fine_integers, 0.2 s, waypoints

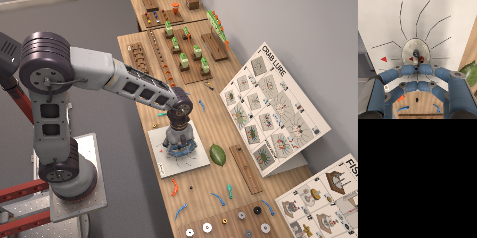R 735 -59 33, 0 -16 -99, 100 0 0, 6, tips 18 -12 131, 18 10 131, -18 7 130, -18 -6 130. Camera 577 -514 929, 18 55 -82, 95 -30 1
73492,-5941,3288,21371,21396,-1722,619,1840,-1170,13066,1842,1049,13072,-1842,653,12965,-1842,-602,12963

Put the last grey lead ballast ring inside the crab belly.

73588,-5971,2988,21373,21393,-1717,0,1840,-793,12864,1842,469,12739,-1842,320,12796,-1842,-276,12808
